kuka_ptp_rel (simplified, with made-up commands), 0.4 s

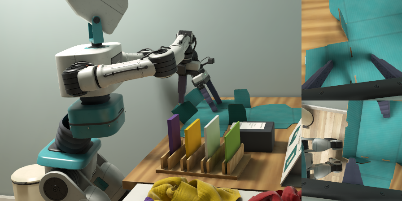R joints 97 2 -82 84 104 -95 2, 376 84 109, -13 10 -99, 98 -13 -14, 0. L joints 63 70 -62 113 68 -73 34, 515 328 19, 44 -6 -90, -14 -99 0, 128. Torso joints 208. Base. Camera 558 -1783 552, -16 96 -23, 99 14 -8

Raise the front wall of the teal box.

R: PTP_REL {A1 -2.38, A2 -0.82, A3 -0.89, A4 -8.07, A5 -1.17, A6 -0.49, A7 -7.55}
L: PTP_REL {A1 -9.07, A2 10.25, A3 -0.44, A4 11.34, A5 -16.88, A6 18.34, A7 11.63}
L: GRIP(128.0)
